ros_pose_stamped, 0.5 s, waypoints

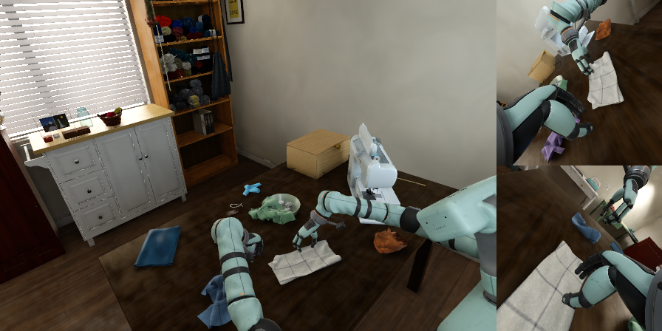R 648 58 72, 1 1 -100, 29 96 1, 40, tips 13 13 105, 17 65 106, 3 65 105. L 669 270 142, 0 0 -100, -35 94 0, 20, tips 13 -23 104, 17 -56 105, 3 -55 105. Base. Camera 84 600 845, 77 -44 -47, -54 -84 -8
right_pose: {position: {x: 0.6477, y: 0.0578, z: 0.0723}, orientation: {x: 0.146, y: 0.989, z: 0.007, w: 0.002}}
right_gripper: {position: 0.0397}
right_thumb: {thumb_x: 0.0129, thumb_y: 0.0132, thumb_z: 0.1046}
right_index: {index_x: 0.0173, index_y: 0.0655, index_z: 0.1056}
right_middle: {middle_x: 0.0031, middle_y: 0.0655, middle_z: 0.1055}
left_pose: {position: {x: 0.6686, y: 0.2705, z: 0.1425}, orientation: {x: -0.176, y: 0.984, z: 0.001, w: 0.002}}
left_gripper: {position: 0.0204}
left_thumb: {thumb_x: 0.0131, thumb_y: -0.0225, thumb_z: 0.1042}
left_index: {index_x: 0.0175, index_y: -0.0556, index_z: 0.1050}
left_middle: {middle_x: 0.0031, middle_y: -0.0554, middle_z: 0.1054}
base: {forward: 0.0000, left: 0.0000, turn_left: 0.000}

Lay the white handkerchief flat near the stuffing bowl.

right_pose: {position: {x: 0.6478, y: 0.0634, z: 0.0136}, orientation: {x: 0.103, y: 0.995, z: 0.003, w: -0.001}}
right_gripper: {position: 0.0399}
right_thumb: {thumb_x: 0.0130, thumb_y: 0.0132, thumb_z: 0.1046}
right_index: {index_x: 0.0173, index_y: 0.0655, index_z: 0.1055}
right_middle: {middle_x: 0.0031, middle_y: 0.0655, middle_z: 0.1054}
left_pose: {position: {x: 0.6686, y: 0.2702, z: 0.1425}, orientation: {x: -0.176, y: 0.984, z: 0.001, w: 0.002}}
left_gripper: {position: 0.0205}
left_thumb: {thumb_x: 0.0131, thumb_y: -0.0226, thumb_z: 0.1042}
left_index: {index_x: 0.0175, index_y: -0.0555, index_z: 0.1050}
left_middle: {middle_x: 0.0032, middle_y: -0.0559, middle_z: 0.1046}
base: {forward: 0.0001, left: 0.0000, turn_left: 0.000}
